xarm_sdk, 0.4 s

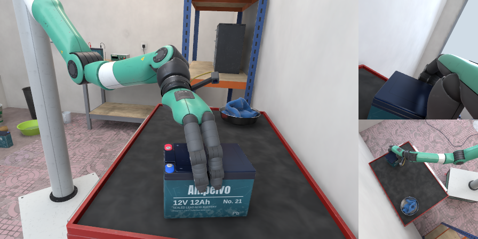R 944 107 73, 43 -6 -90, 75 -54 39, 102, tips 21 -21 146, 30 101 154, 6 101 155. Camera 1173 -140 301, -73 58 -36, 61 79 4
arm.set_servo_cartesian([944.0, 106.7, 72.7, 156.7, -10.9, 58.8])
arm.set_gripper_position(731)
arm.move_thumb(21.5, -21.4, 146.0)
arm.move_index(30.1, 101.5, 154.5)
arm.move_middle(5.6, 101.2, 154.6)

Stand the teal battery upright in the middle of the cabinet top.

arm.set_servo_cartesian([942.6, 108.5, 73.6, 155.0, -10.8, 59.3])
arm.set_gripper_position(604)
arm.move_thumb(22.7, 4.1, 153.1)
arm.move_index(29.6, 78.1, 150.5)
arm.move_middle(5.6, 90.2, 151.6)
